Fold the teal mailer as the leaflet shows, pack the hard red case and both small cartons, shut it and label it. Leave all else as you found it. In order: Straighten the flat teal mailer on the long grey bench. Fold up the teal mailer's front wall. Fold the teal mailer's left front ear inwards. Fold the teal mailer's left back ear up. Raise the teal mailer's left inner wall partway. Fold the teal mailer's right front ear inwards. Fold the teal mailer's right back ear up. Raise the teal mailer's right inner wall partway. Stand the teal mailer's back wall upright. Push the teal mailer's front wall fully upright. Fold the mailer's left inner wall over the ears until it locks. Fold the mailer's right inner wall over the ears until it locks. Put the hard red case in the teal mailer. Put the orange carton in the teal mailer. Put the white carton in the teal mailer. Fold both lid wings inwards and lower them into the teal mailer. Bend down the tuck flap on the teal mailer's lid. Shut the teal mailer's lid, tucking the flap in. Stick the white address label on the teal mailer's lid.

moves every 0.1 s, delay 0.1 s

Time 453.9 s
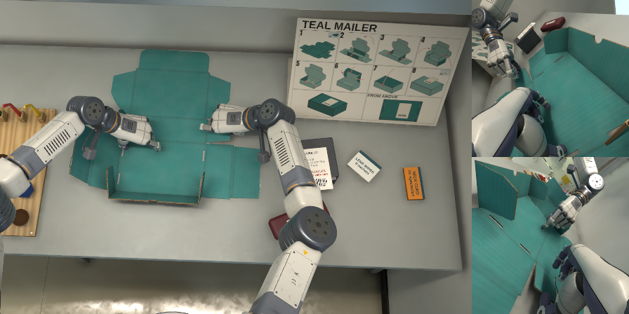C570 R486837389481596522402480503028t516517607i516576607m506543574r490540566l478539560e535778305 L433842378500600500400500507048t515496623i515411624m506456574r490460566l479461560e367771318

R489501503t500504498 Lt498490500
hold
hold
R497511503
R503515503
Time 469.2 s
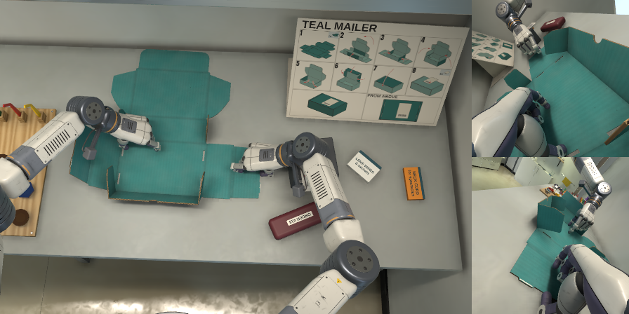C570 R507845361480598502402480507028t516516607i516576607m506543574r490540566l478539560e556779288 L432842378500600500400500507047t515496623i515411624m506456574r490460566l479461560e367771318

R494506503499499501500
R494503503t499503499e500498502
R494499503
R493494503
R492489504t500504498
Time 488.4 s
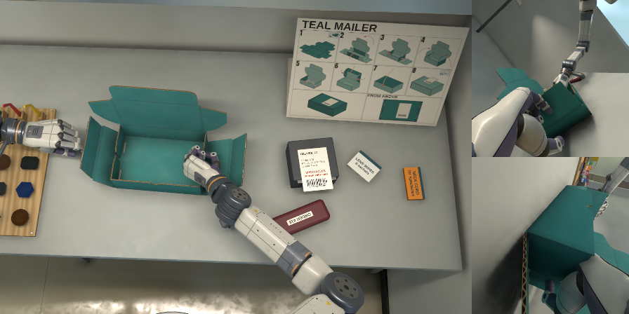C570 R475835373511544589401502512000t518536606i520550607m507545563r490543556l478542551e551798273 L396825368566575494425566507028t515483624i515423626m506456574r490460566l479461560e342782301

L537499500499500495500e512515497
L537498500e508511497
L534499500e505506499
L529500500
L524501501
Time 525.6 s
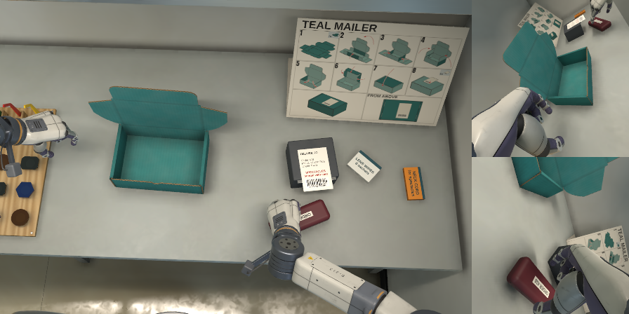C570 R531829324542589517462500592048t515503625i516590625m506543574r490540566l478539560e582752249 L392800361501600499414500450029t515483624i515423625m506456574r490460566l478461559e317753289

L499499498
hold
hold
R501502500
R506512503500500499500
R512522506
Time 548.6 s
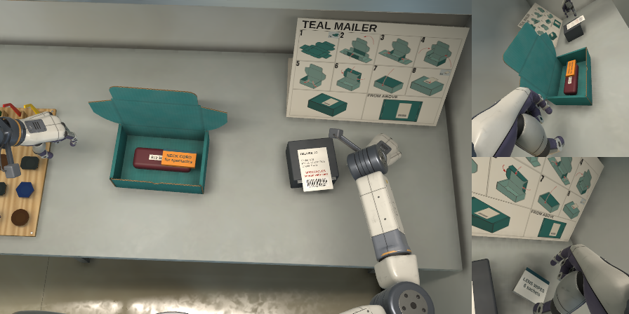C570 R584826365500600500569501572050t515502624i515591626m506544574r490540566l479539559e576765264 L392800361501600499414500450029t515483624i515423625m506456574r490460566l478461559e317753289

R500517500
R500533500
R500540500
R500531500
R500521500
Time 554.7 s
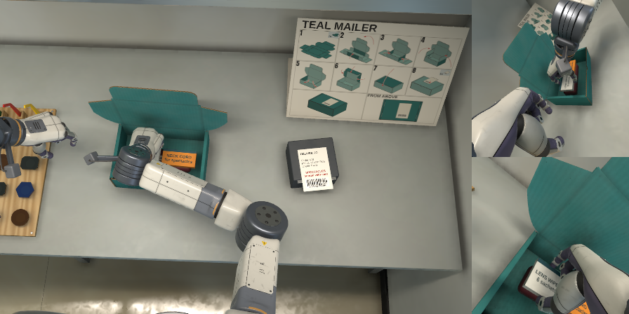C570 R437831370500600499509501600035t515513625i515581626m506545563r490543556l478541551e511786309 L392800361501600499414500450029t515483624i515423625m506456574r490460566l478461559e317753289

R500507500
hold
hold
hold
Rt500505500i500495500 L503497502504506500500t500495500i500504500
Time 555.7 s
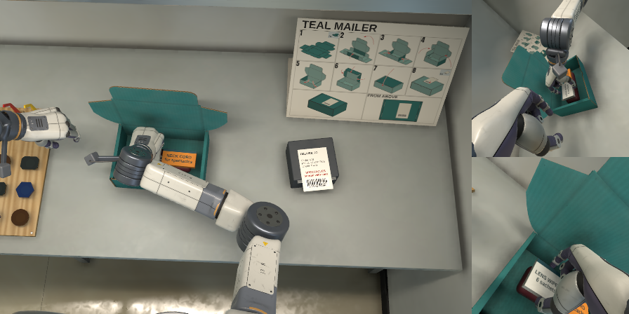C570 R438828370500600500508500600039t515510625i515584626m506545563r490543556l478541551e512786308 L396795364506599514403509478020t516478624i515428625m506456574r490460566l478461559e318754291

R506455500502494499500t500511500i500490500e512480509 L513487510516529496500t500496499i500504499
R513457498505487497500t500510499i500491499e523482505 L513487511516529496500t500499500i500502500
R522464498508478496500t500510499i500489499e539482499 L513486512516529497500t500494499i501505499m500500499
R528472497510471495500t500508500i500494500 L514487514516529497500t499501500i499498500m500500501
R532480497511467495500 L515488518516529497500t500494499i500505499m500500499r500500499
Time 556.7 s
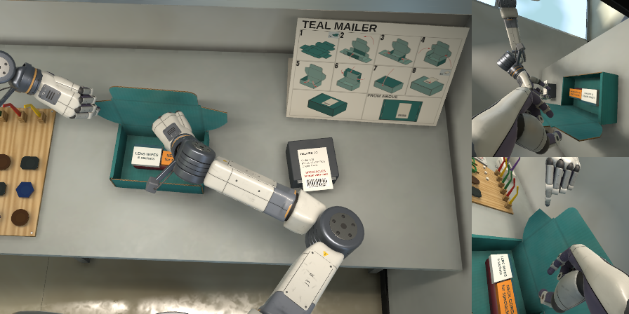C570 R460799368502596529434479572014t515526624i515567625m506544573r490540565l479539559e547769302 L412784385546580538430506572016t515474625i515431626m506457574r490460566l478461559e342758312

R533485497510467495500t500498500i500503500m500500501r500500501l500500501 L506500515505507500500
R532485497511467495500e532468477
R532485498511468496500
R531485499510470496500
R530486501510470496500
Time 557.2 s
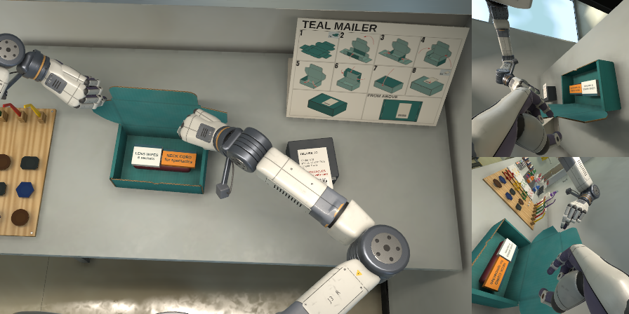C570 R477791367488588545404477518016t515525624i516568625m506544574r490540566l478539560e566755288 L414784390550578538437502578016t515475624i515431626m506457575r490460566l478461559e352756318

R529486503511468495500
R524489508511466495500 L500501501
R517490514511465495500
R507494525511466494500
R499497535511467494500e461497543
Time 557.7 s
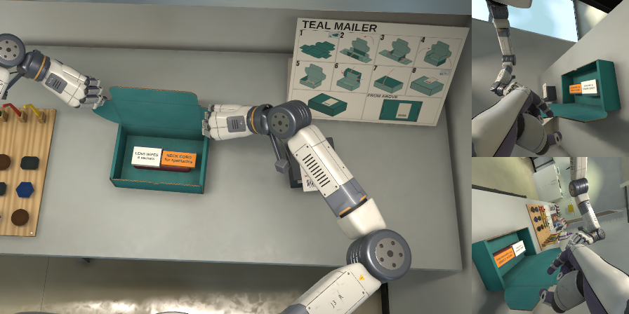C570 R486785371470582549407485467016t515525624i516569625m506544574r490540566l478539560e565757289 L415784390550578538437502578016t515475624i515431626m506457575r490460566l478461559e352756318

R494500536510471495500
R493500530508477496500
R495500518505486497500
R498499508
hold
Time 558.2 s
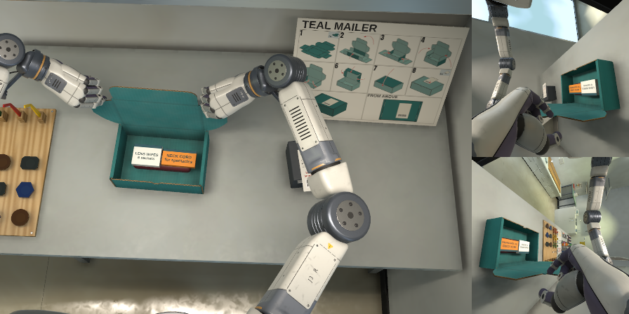C570 R484784385456578545427498432016t515525624i516569625m506544574r490540566l478539560e546755307 L414785391550578538437502578016t515475624i515431626m506457575r490460566l478461559e352756318

hold
hold
R500514498502501500500 L500514498501500500500
R499527495503501500500 L499527495502500500500
R500534495 L499533495502500500500
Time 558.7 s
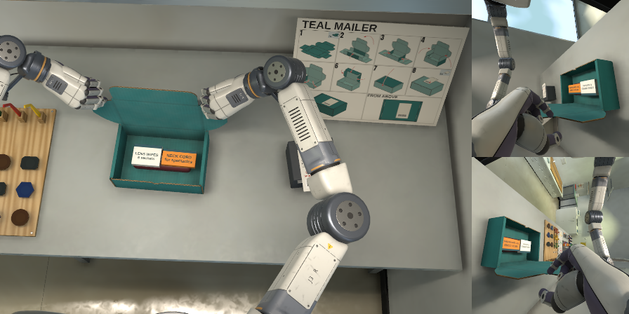C570 R484789384457577547426499433016t515525624i516569625m506544574r490540566l478539560e548758305 L414790390550577539437501578016t515475624i515431626m506457575r490460566l478461559e351759317

R499528498501501500500t500504500i500497500 L500527498t500494500i500506500
R500519500500503500500 L500518500501498500500
R500510500500504500500i500497500 L500510500500496500500i500506500e494503496
R500503499500505500500t500503500i500496500 L500503500500495500500t500495500i501506500
R500502499500506500500t500503500 L500502499500494500500t500496500i501506500
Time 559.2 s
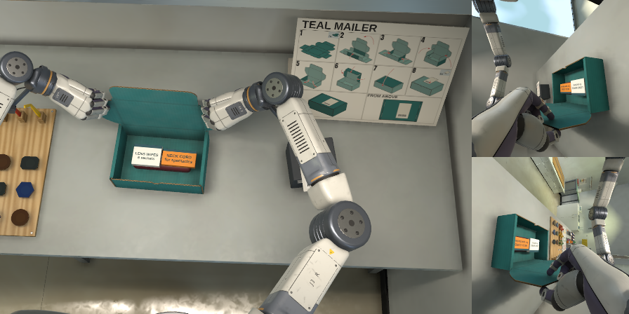C570 R484798384459577549423500437010t515529624i516565625m506544574r490540566l478539560e549762303 L414798389548577542434500575007t515469624i515438626m506457575r490460566l478461559e349762315

R500502499500506500500i500496500 L500502499500494499500t500496500i501506500
R500502500500506500500t500503500i500496500e508498494 L500502499500493500500t500499499i500502499
R499502498500509500500t500503500i500496500 L500502499500491500500t501492498i501509497m500500498r500500498l501500499
R499501497500513500500t500498500i500496500 L501502497500487500500t503485495i503516494m500500497r500500497l501500497
R498501494500516500500t500499500i500499500 L500502495500484500500t503480493i503520492
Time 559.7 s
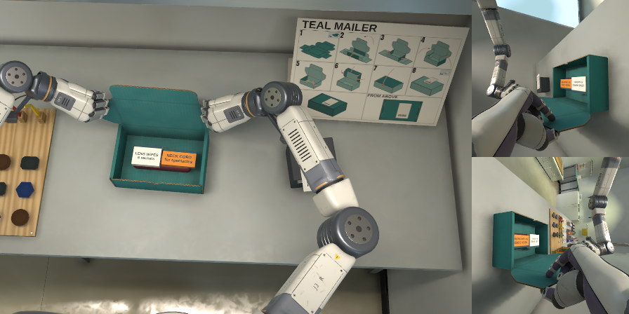C570 R484798383467577555414500449006t514531624i516560626m506544574r490540566l478539560e554762299 L414798389542577549424500565000t514464624i516442625m506456573r490460565l479461558e343765311

R497501493500517500500t501508498i501493498m500500499r500500499l501500499 L501501493500482500500t504483494i503519492m500500497r500500497
R496501491500518500500t503517495i502487495m500500497r500500497l501500497 L502501492500482500500i503519492m500500497r500500497l501500498
R495500490500518500500t504521493i503482492 L503501490501482500500m500500497l501499498e478497484
R494500490500518500500t504517495m500500497r500500497 L504501489501482500500m500500497r500500497l501499498e480494486
R492500491501518500500t503513496i503484493m500500497r500500497l501500498 L506501489500482500500t504485495i500515494m500500497r500500497l500500498
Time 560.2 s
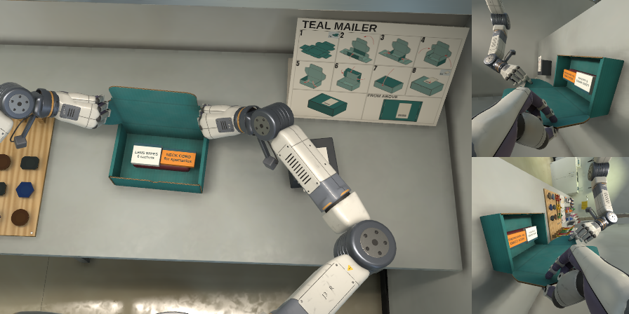C570 R483799379483577561404500473000t515538622i516556624m506544572r490540563l479539557e560761294 L415798385527577558409500542000t514461623i520447624m506456569r490460561l479460555e335765305

R491499492501517500500m500500497l501501498 L508500490500483500500
R489499492500516500500t502513495i502487495m500500497r500500497l501501498 L510500490500484500500t505484494m500500497r500499497l500500498
R488499494500516500500t502515495i501489496m500500497r500500497l500500498e500491503 L512500491500484500500
R485500495500516501500m500500497l500500498 L513500493500484500500i501512494m500500497
R484499497500516501500t503516494m500500497r500501497l500500498 L515499495500484500500m500499498r499499499l500499499
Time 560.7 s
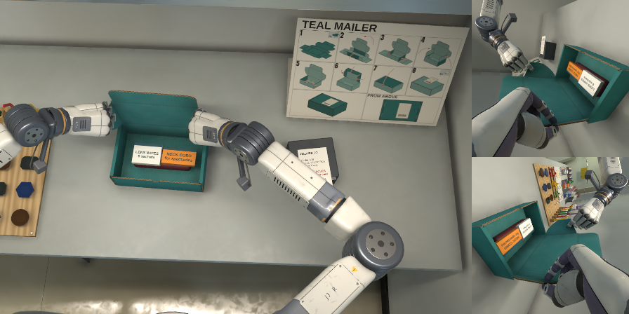C570 R478799376503576564400500504000t515537623i517551623m506544567r490540559l479540554e562757292 L419799380508577563401500513000t515462623i518449624m506456565r490459557l479460552e330762302

R485500498500515500500t503517494i502490496m500500497l500501498 L515500496501486499500
R489502496503511500500 L511502494504490499500
R492506490507506500500i502489496m500501498r500501499l500501499 L506506488507494499500i502511495m500499499r500499499l500499499
R496509483512502500500t501515494i502488495r500501499l500501499 L501509482511497499500
R497513479515500499500 L500513479514499498500
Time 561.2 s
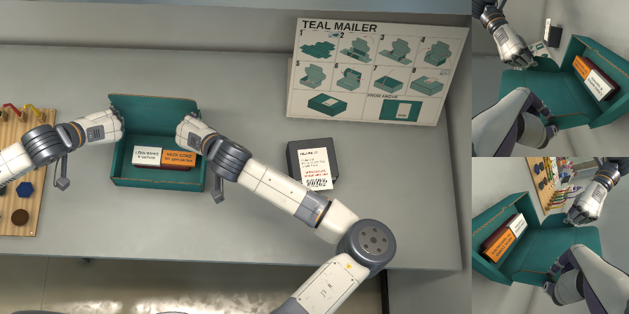C570 R474799373512572568402499519000t517540623i517552624m507544563r490541557l478541552e560761293 L422799377499572569400501497000t516461623i517449624m506455563r490458557l478459551e331764302

R498516478516500499500r499501499 L499516478517500498500
R498519478517500499500 L499519477518501498500
R498521480518499499500 L499521478518500498500
R499523482519499499500 L499523479518499498500
R500524485519498499500 L500525481518498498500
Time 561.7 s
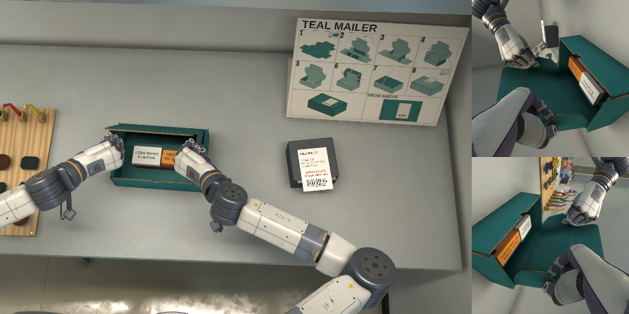C570 R473807363512547587402494516000t517540623i518552624m507545563r490542556l478542551e563779278 L422807366501547588400506498000t516461623i517448624m506454563r490458556l478458551e326782284

R500526488518498499500 L500526483518498499500
R500526492517497499500 L501526486517498499500
R501524494514497499500 L500524489515498499500
R502517497509498499500 L500518494509498500500
R501509500 L499510498
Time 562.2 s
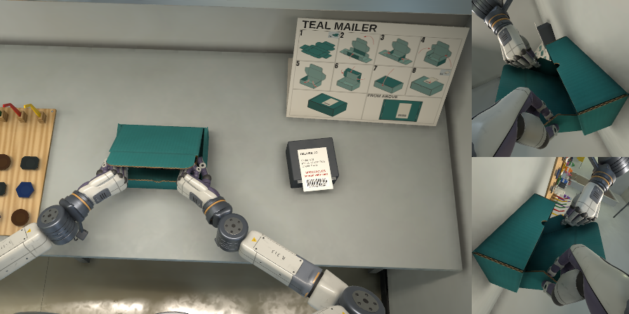C570 R473816358508524597401492510000t517540623i518552624m507545563r490542556l478542551e560793264 L422815360500524597400509498000t516461623i517448624m506454563r490458556l478458551e331800267

R501503502501501500500
hold
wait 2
Lt502492497i501506497
Lt500499500i500500501
Lt500502500i500498500
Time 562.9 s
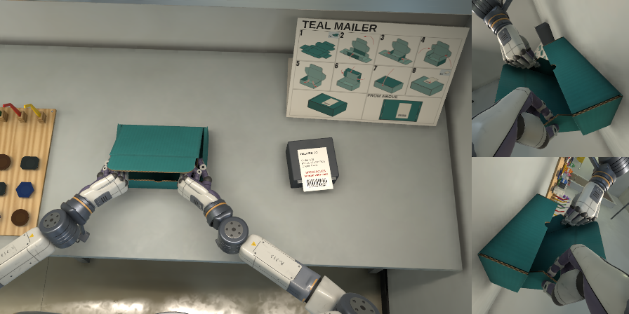C570 R473816358508522597401491510000t517540623i518552624m507545563r490542556l478542551e559796261 L422816360499522597400509497000t516462623i517447624m506454563r490458556l478458551e333803263

Lt500504500i499496500
Lt501507500i499491500m500500502r500501502l500501501
Lt500508500i498490501m500502506r500503503l501503503
Lt501508501i499492501m500501504r500501506l501502505
R500502501 Lt500504501i499495501m500501507r500501504
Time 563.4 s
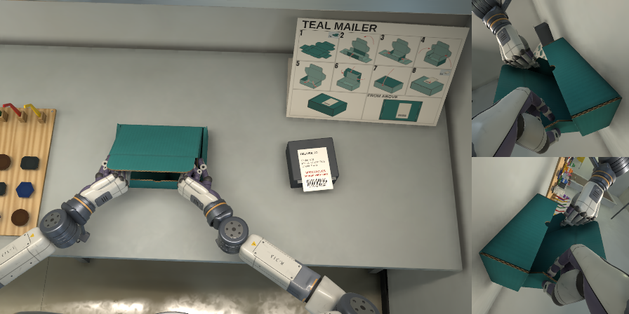C570 R473817358508522597401491510000t516540623i518552624m507545563r490542556l478542551e559796261 L422817360499523597400508497008t515470623i516439625m506456566r490460558l478460553e333803263

L498499495t500500501m500499504r500500504l500500502
L497498486l500499503
L495497476m500500502r500500502
L493497470m500500502r500500502l500500503
L488494473494496498500t500511500i500489500r500500502
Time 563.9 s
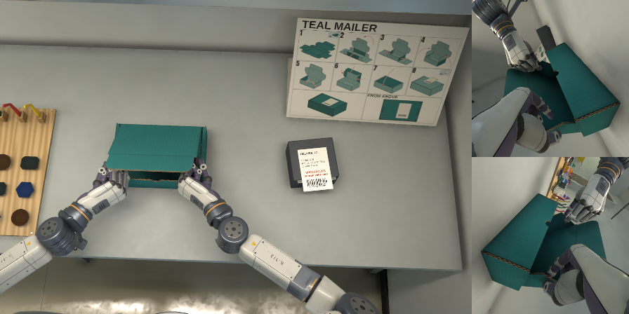C570 R473817358508522597401491510000t516540623i518552624m507545563r490542556l478542551e559796261 L420816352499523597400508497012t515472625i515435626m507456572r490460564l478460558e330802257

L481491484482489494500t500514500i500486500m500500502r500500502
L477488496472484491500
L476488503468482490500
Rt503514494r500501500 L477487508467482490500m500501501e491476535
L479485513467482490500e497478538
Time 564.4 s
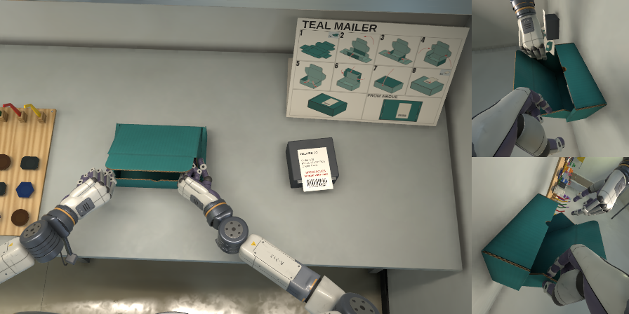C570 R473817358508522597401491510000t515540623i518552624m507545563r490542556l478542551e559796261 L410813348485557581405514472032t515485625i515421626m507456574r490460566l478461559e324795261

Re501497503 L483483521466484490500
L489483530465487490500
L500482538466495489500
L515484545469506488500
L527487546474515486500
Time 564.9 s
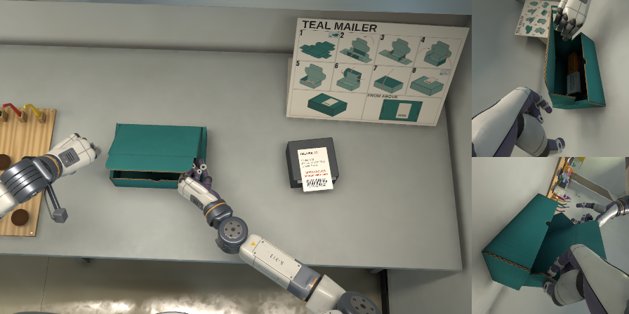C570 R473817358508522597401491510000t516540622i518552624m507545563r490543556l478542551e559796262 L405806360486593533415505448032t515486625i515421626m507457574r490460566l478461559e327785283

L534490544479520485500
L541494536486524484500
L547500524494527482500
Rt501507498i500494498 L547506512502526482500
Rt500499500i500499500 L543509504506523482500
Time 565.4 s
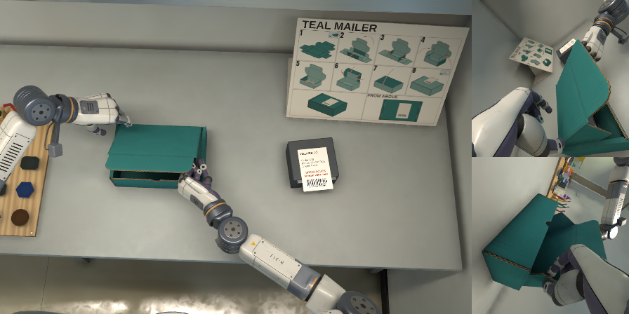C570 R473817358508523597401491510000t516540622i518552624m507545563r490543556l478542551e559796261 L428803376522597507404522486032t515486625i515421626m507457574r490460566l478461559e352783307

Rt500498500i500502500 L530512498506516487500
Rt500496500i500504500 L515517491504509493500
Rt500493500i499509500m500500502r500499502l500499501 L503516489
Rt500491501i498510501m500500504r500499504l500500503
R500499495t500494501m500499504l500499503
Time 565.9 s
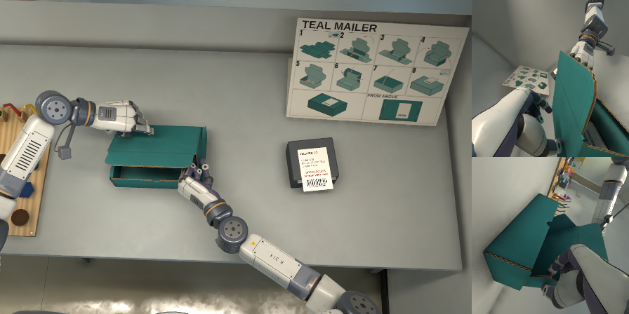C570 R473817358508523597401491510003t515534623i517559624m507545564r490542557l478541552e559796262 L436808373534594508406534503031t513485624i515421626m507457574r490460566l478461559e357788306

R502498486m500499507r500499506l501498506
R504497476t500499501m500500504
R506496468m500501504r500499505l500500503 Lt503502500
R515495468499501503500i500501500m500500502r500499503l500500502 L499506496
R531493473498504509500m500500502r500500502 L499514491t504502500
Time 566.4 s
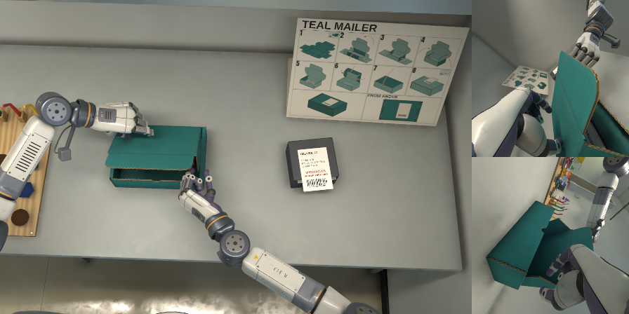C570 R475816348508523597401491510011t515529624i516564625m507545571r490541565l478540558e562795256 L436808373534594509406534503031t513485624i515421626m507457574r490460566l478461559e357789305

R536491479497507515500m500500502r500500501 L499519488
R525488482496510520500l501500501e502501458 L500518489
R512486483495511523500m500500502 L500513493t505503501
R506485484494512525500 L499509497
R506486484494512524500 L499501501
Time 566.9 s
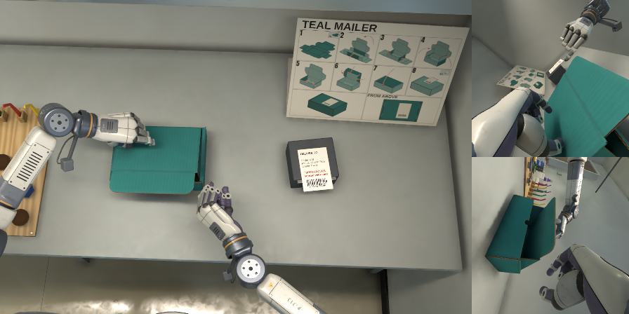C570 R486811338513533594410464525011t515529624i516565625m507544574r490540566l479539559e565793236 L436814369534594509406534503031t514485624i515421626m507457574r490460566l478461559e355792302

R507485484495512524500 L499492505t504503500
R498485488495511522500t500498500i500502500 L500482512
R482484496496510520500 L500475521
R466482503496509519500e463537514 L501481530t500501500
R457480506496509519500t500499500i499501500 L503497539t498499500
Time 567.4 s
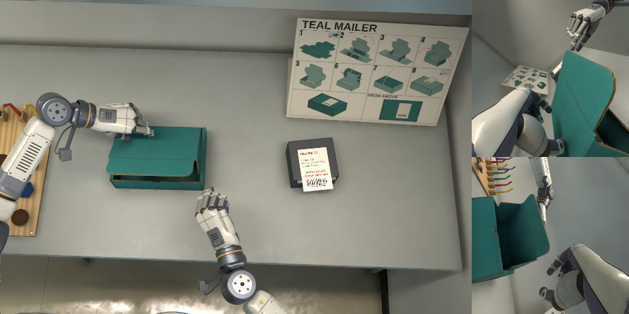C570 R482803333514547587439435545014t515527624i516567625m507544574r490540566l479539559e553805227 L437807377534594508406534502034t518488625i515421626m507457574r490460566l478461559e359787308

R455480505496509519500i499500500 L506513542t497498500
R457480504496508518500 L508520542
R459481504496508518500 L508525537
R460479507496508519500e428525517 L511536521
R460477511495509520500e431518529 L513546505
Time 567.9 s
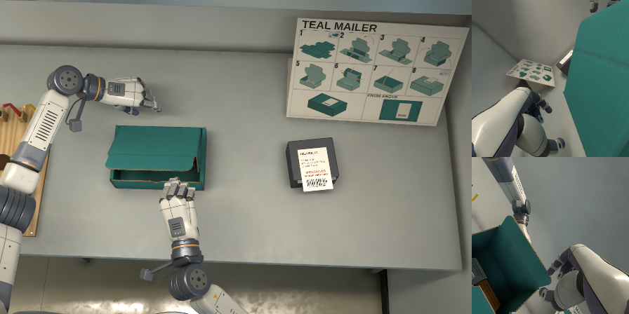C570 R461793335510557581470424557014t515527624i515567625m507544574r490540566l479539559e521822235 L440817394535594507406535502032t515486625i515421626m507457574r490460566l478461559e378778318

R464472519495509521500e444508549 L512547495
R470471525496509519500e459499561 L508536494
R480475525497507515500e473493556 L505521495
R489482519497505511500e484492542
R496490510e493495523
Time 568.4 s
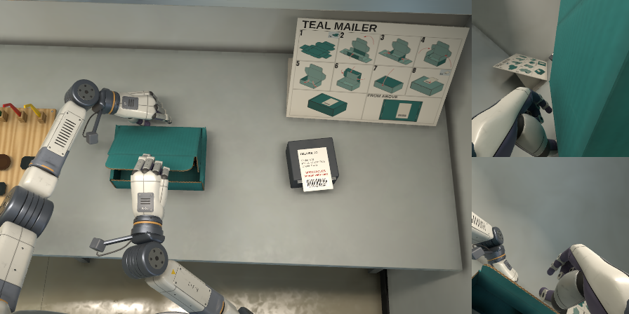C570 R448782345503564577498423564014t515527624i515567625m507544574r490540566l479539559e502823255 L444832392534594508406534502032t515486625i515421626m507457574r490460566l478461559e383782316

R499496503500501502500e498498509
hold
hold
R500501500501500500500t500499500i500501500
R500507497508500500500e522499498 L499500498
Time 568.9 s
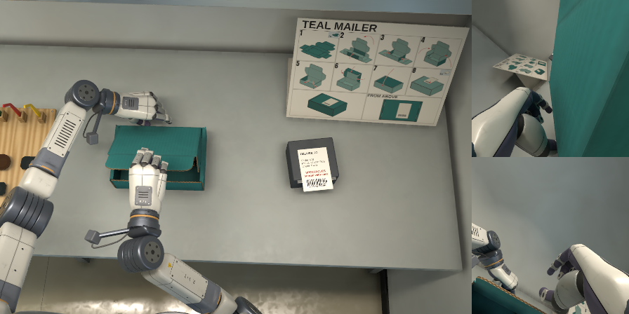C570 R447780346502565576502424565014t515527624i515567625m507544574r490540566l479539559e501822261 L444832392534594508406534502032t515486625i515421626m507457574r490460566l478461559e383782316

R499513493516500500500e536499492 L498500496
R499519490522500499500t500499500e540499483 L497500494
R498521489524500499500e527502473 L497499495
R497521489524500499500e521501476
R497519491521499499500
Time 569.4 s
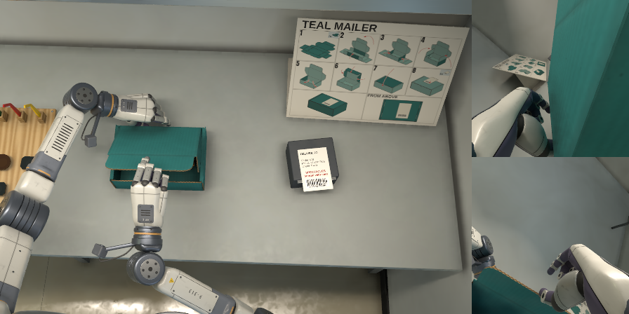C570 R447787343503539592501408539016t515525624i515568625m507544574r490540566l479539559e514822255 L443832390534594508406534502032t515486625i515421626m507457574r490460566l478461559e380784314

R498517501516499499500 L500500500
R500515510511499500500
R501513515509500500500
R500512513507500500500t500505500i500496500
R500507508505500500500
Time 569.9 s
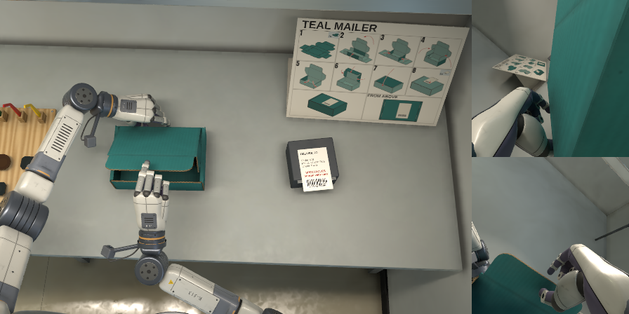C570 R446794346502516599500401516016t515525624i515568625m507544574r490540566l479539559e519821255 L443832390534594508406534502032t515486625i515421626m507457574r490460566l478461559e380784314

Rt500505500i500496500
Rt500504500i500496500
Rt500504500i500496500
Rt500504500i501496500
Rt500504500i501495500
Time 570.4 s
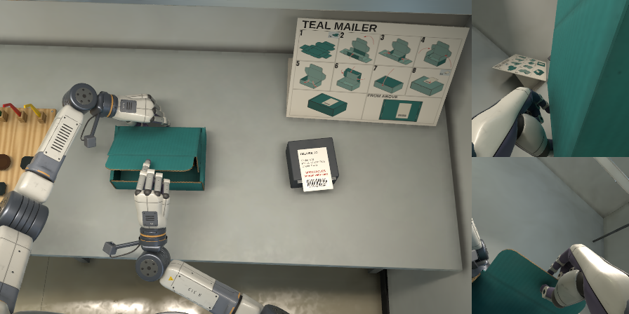C570 R446795347502513599500401513004t515533624i515561625m507544574r490540566l479539559e519820257 L443832390534594508406534502032t515486625i515421626m507457574r490460566l478461559e380784314

Rt500504500i501496500
Rt500505500i500496500
Rt500505500i500495500
Rt500505500
Rt500501500i500498500
